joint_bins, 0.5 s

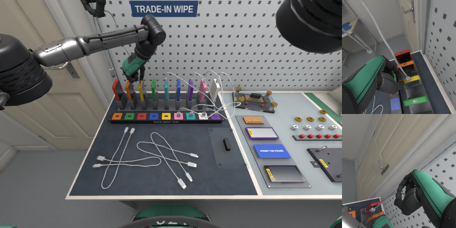R joints 120 -1 -89 58 101 -51 13, 555 214 413, 18 23 -96, 60 75 29, 0, tips 17 38 107, 19 51 108, 7 45 63, -10 43 56, -22 42 51. L joints 99 19 -93 70 67 -110 152, 600 144 185, 28 -7 -96, 16 -98 11, 2, tips 15 -35 124, 16 -60 125, 6 -44 74, -10 -41 65, -22 -39 59. Torso joints 286. Base. Head 0 43. Camera 118 0 489, 67 0 -74, 0 -100 0

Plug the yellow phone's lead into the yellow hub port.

129 130 126 134 124 132 137 0 128 128 128 128 128 128 128 128 128 128 128 128 128 128 128 137 178 123 233 110 132 116 69 129 138 128 128 119 128 128 128 128 128 129 129 128 128 128 128 128 128 128 128 128
